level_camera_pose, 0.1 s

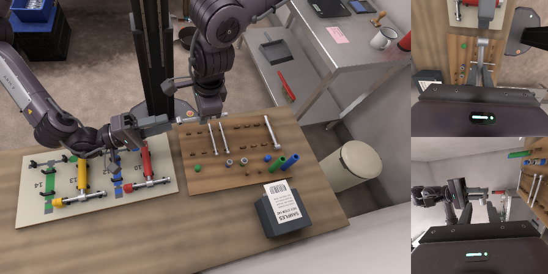R -49 510 315, 95 -21 23, 21 98 5, 34. L 48 508 338, 1 100 0, -23 0 97, 11. Base. Camera 1522, 10 87 48, 99 -11 0
R488628329595479523521598505034 L512627334501600500477500597011 B500500500

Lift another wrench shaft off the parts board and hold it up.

R488627329 L512627334501600500477500597000
